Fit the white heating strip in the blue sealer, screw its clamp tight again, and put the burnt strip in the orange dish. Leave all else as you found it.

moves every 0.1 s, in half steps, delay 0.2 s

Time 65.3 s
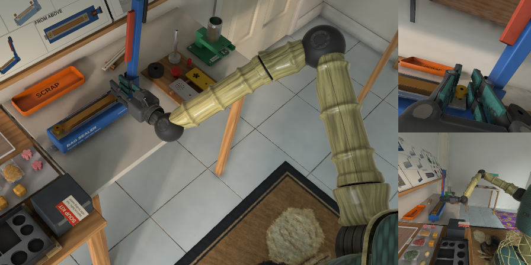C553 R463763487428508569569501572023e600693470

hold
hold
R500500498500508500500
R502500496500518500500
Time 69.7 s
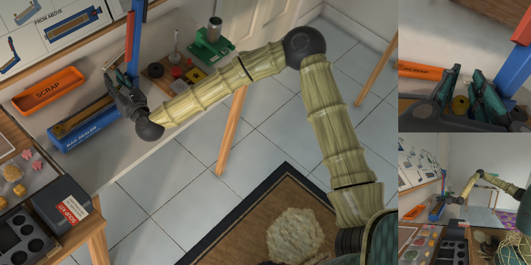C553 R459764494445509583583500555029e588693467

R527500447
R493500475
R462502520
R451502555
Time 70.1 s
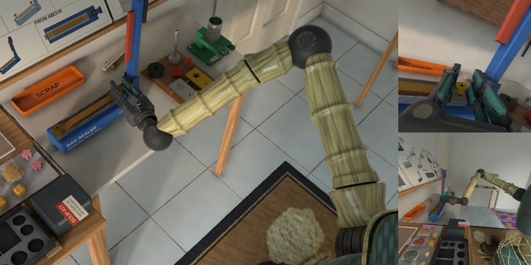C553 R463763485445508583583500555028e590692467

R475502551
R506502521
R536500476e526488503
R545500443e526482501
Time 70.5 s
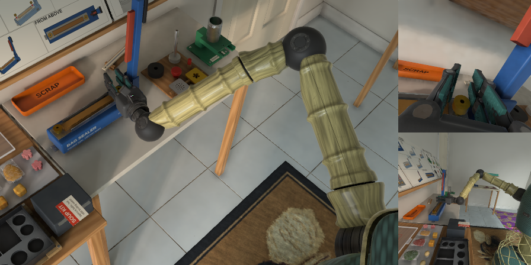C553 R458764494445509583584500555028e587693467

R533502452
R510502477
R497502494
R498502496
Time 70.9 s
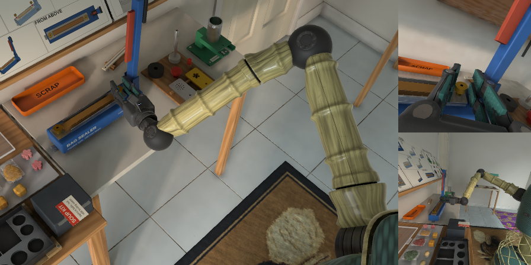C553 R464764486445508583583500555028e590692467

hold
hold
hold
hold
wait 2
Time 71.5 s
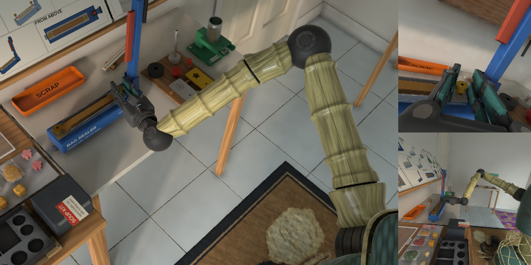C553 R464764485445509583583500555028e590692467

hold
R493500495
R483500496
R466500525
R453500553
R471500549
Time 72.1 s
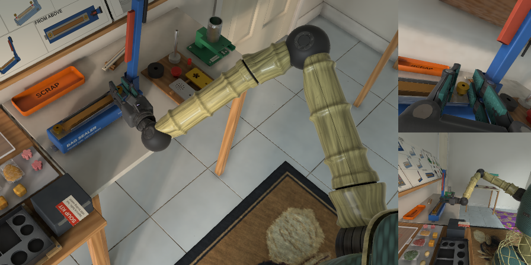C553 R462764486446509584584500554029e588692467

R506502521
R536500476
R547500445
R525500447
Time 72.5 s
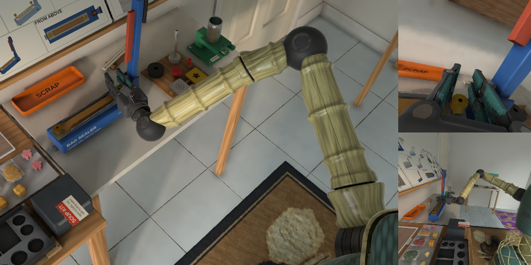C553 R460764492445509583583500555028e589693467

R491502475e481488490
R462504518
R451502553
R473500551
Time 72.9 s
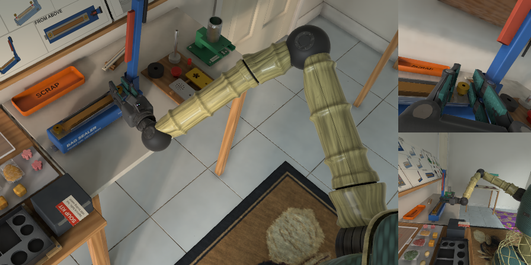C553 R462764486446509583584500555030e589692467

R506502523
R536500476
R547498443500500500504
R534502458496504496500
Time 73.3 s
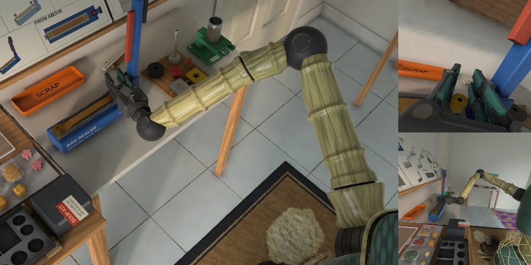C553 R460763492445509583583500555029e589693467

R511502491489506493500
R495502507483510490500
R491502509479512488500
R491500507479512486500
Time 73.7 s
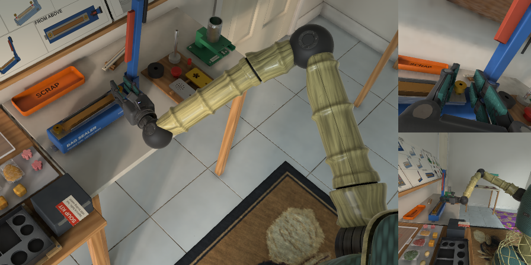C553 R464763487447515584585501553033e591691467

R490500505479512486500
R490500503483510490500
R492500501487508493500
hold
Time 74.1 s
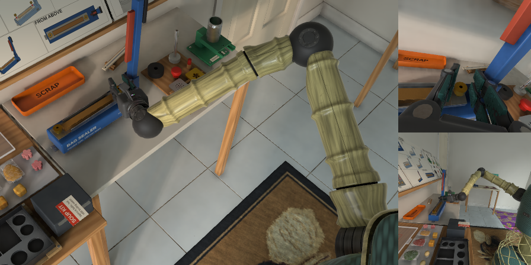C553 R462763488458534584589500545032e589687465

R500502500498502498500
hold
R500502500500500500468
hold
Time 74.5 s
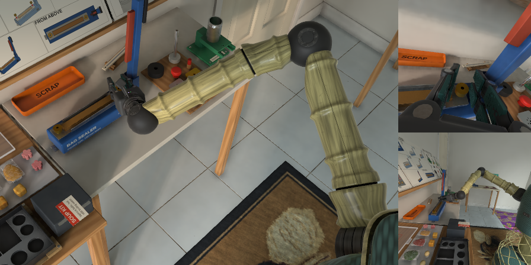C553 R462763488460537584590500543032e588687465

hold
hold
hold
hold
